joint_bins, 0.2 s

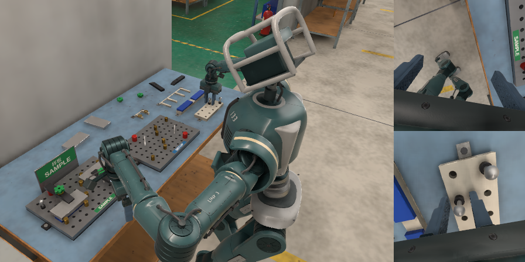R joints 85 88 -103 87 -89 72 -79, 361 -568 32, 0 0 -100, -98 22 0, 32. L joints 117 77 -109 117 99 -94 86, 373 349 195, 0 0 -100, 72 -70 0, 110. Torso joints 388. Base. Camera -1 888 941, 23 -77 -60, -95 -31 5

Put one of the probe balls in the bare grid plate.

128 128 128 128 128 128 128 4 128 128 128 128 128 128 128 255 128 128 128 128
